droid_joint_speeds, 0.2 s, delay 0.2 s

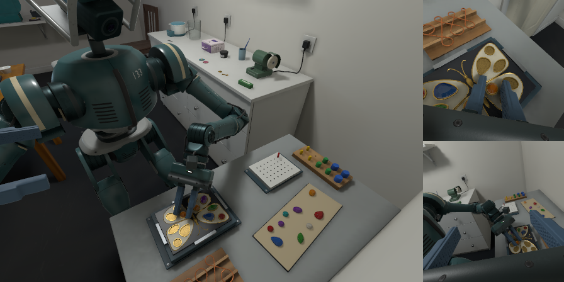R joints 46 49 5 107 -52 88 -24, 389 -228 1126, 11 97 -19, 99 -12 -6, 110. L joints 50 27 -56 116 -129 69 12, 451 -37 843, 37 -63 -68, -87 -50 -1, 24. Torso joints 265. Base. Camera 727 -182 1339, -57 51 -64, 67 74 0

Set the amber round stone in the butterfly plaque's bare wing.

[0.00, 0.00, 0.00, 0.00, 0.00, 0.00, 0.00, 0.00, 0.09, -0.01, 0.05, 0.02, 0.08, 0.08, 0.02, 0.79, 0.000, 0.000, 0.000, 0.00]
